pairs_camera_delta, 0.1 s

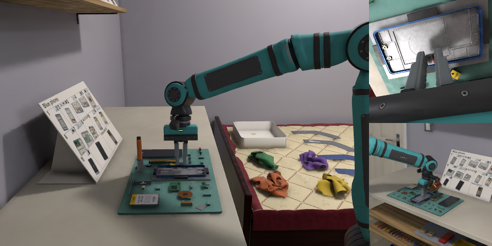R -11 127 1065, 1 99 11, -100 1 -1, 14. Base. Camera 1274, -1 -96 -29

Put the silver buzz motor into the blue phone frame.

position x=+48 y=+9 z=-29 rotation rx=+0.0 ry=+0.0 rz=-0.1 grip=-2 | base forward=+0 left=+0 turn_left=+0.0
